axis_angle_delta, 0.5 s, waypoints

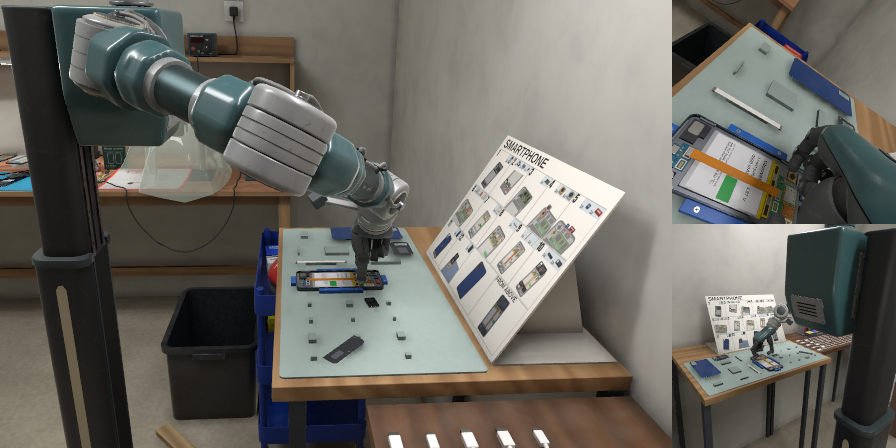R 440 -48 874, -5 0 -100, 10 99 0, 27, tips 16 18 108, 16 76 109, 6 43 74, -9 40 66, -22 39 60. Base. Camera 308 -979 1306, 9 94 -33, 100 -8 2

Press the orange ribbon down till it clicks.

position: -4.8 -3.0 0.2; rotation: -0.77 0.64 0.00 9.4; gripper: 3.8; thumb: -0.1 -0.8 0.5; index: -0.1 0.7 0.6; middle: 0.0 0.0 0.0; ring: 0.0 0.0 0.0; little: 0.0 0.1 -0.1
